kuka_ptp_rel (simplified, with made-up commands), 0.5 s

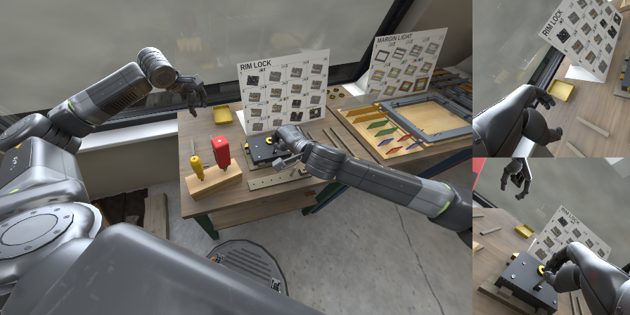R joints 75 32 -89 114 16 -50 68, 498 37 113, 34 27 -90, 73 53 43, 0, tips 15 41 123, 24 52 125, 6 52 125, -10 43 56, -22 42 51. L joints 65 68 -53 107 62 -73 36, 516 354 173, 0 0 -100, -100 -1 0, 46, tips 15 -17 124, 23 -77 125, 6 -77 126, -10 -40 66, -22 -39 59. Torso joints 260. Base. Head 21 51. Camera 97 29 559, 54 23 -81, 36 -93 -2

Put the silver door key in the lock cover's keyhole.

R: PTP_REL {A1 -0.35, A2 -0.04, A3 0.02, A4 -0.26, A5 -0.28, A6 0.22, A7 -0.05}
L: PTP_REL {A1 0.02, A2 -0.09, A3 -0.02, A4 -0.15, A5 0.00, A6 -0.01, A7 -0.07}
L: GRIP(45.7)
